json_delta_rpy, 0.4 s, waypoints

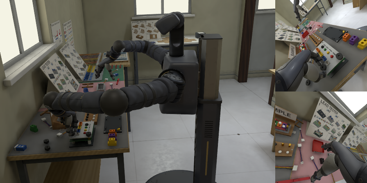R 489 -226 173, 0 0 -100, 97 -26 0, 96, tips 15 -12 123, 21 106 124, 4 106 125, -13 107 122, -28 104 102. L 518 277 72, 0 0 -100, -1 100 0, 24, tips 14 -28 124, 24 -67 125, 6 -67 124, -10 -41 60, -22 -40 54. Base. Camera 35 1300 659, 15 -92 -35, -99 -15 -4

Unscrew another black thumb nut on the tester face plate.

{"right": {"position": {"x": -0.3, "y": -0.1, "z": -0.2}}, "left": {"position": {"x": 0.3, "y": -0.9, "z": 1.4}, "rotation": {"roll": -0.2, "pitch": 0.2, "yaw": -51.9}, "grip": 0.28, "thumb": {"thumb_x": 0.6, "thumb_y": 1.5, "thumb_z": 0.0}, "index": {"index_x": 0.0, "index_y": -0.8, "index_z": 0.0}, "middle": {"middle_x": 0.0, "middle_y": -1.4, "middle_z": 0.6}, "ring": {"ring_x": 0.0, "ring_y": 0.0, "ring_z": 4.3}, "little": {"little_x": 0.8, "little_y": 0.0, "little_z": 4.1}}, "base": {"forward": 0.0, "left": -0.1, "turn_left": 0.0}}
